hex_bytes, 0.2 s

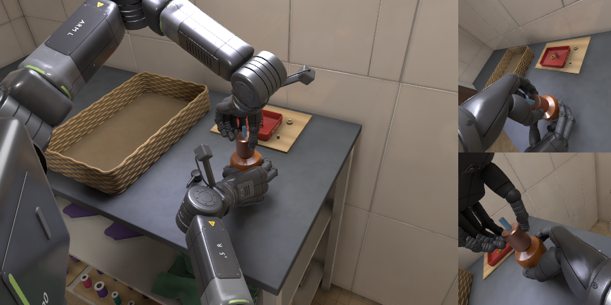R -1 579 664, -8 42 91, 100 0 8, 64, tips 16 8 124, 24 87 125, 7 87 125, -10 43 56, -22 42 51. L 3 500 669, -1 100 0, 36 0 -93, 33, tips 16 -22 124, 20 -69 125, 4 -70 125, -12 -63 122, -28 -65 109. Base. Camera 1472, -4 63 78, 100 7 0

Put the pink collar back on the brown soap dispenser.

8008008008008008007CC80080080080080080080080080080080080080080080080780C8077FF801B80D187F67F07FD800800800800800800800800800800800800800800800
